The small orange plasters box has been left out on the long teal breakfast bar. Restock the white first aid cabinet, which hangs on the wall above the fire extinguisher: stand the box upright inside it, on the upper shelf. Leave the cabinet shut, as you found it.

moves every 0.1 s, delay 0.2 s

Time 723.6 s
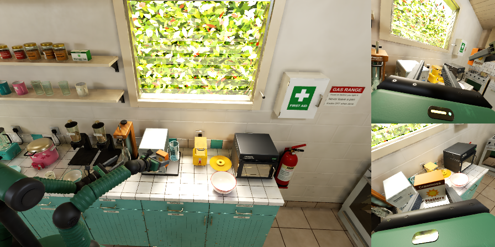C534 R468714471546550573584501446064e388679359 L399725482568489573573500432055e304685392

hold
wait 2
R498498498 L498498499
R497497499 L497498499
R497497499
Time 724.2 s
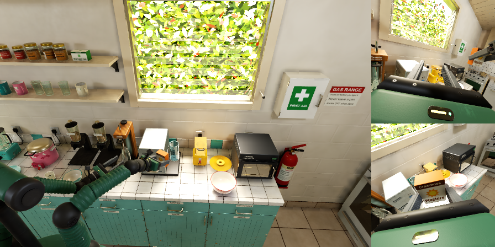C534 R468714471547550572584500445064e388679359 L399725482568489573573500432055e305685392

hold
hold
hold
B500499500
B500495501
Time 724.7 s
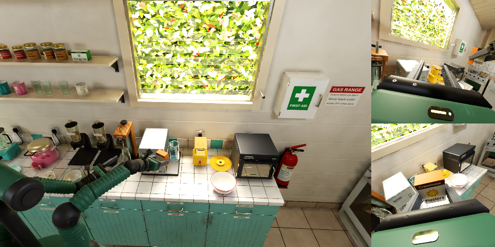C534 R468714471547550572584500445064e388679359 L399725482568489573573500432055e304685392

B499490502
B499484503
L503499498 B498479504
B498473505
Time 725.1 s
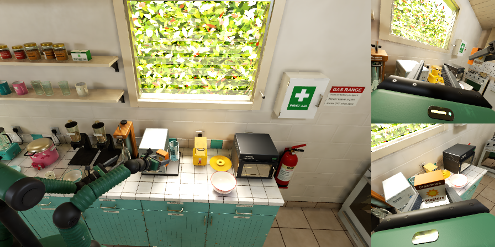C534 R469713471547550573584500446064e392679358 L400725482568489573573500432055e308685391

B497468506
B497463507
B497459507
B497454508
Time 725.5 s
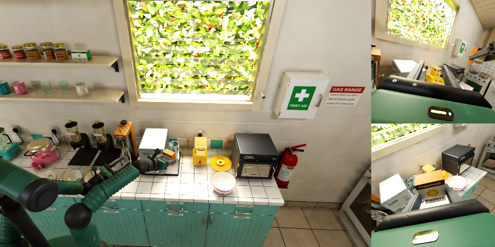C534 R479713471546550573585500447064e401679358 L410725481567489574574500433055e317685390

B496450509
B496446510
B496443511
B496439512
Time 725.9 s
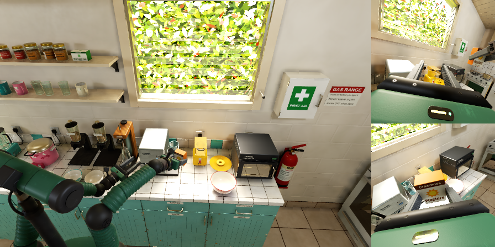C534 R497713473544550574586500449064e421679357 L427725481565489576576500435055e336685387

B496436512
B496433512
B495431513
B495429513
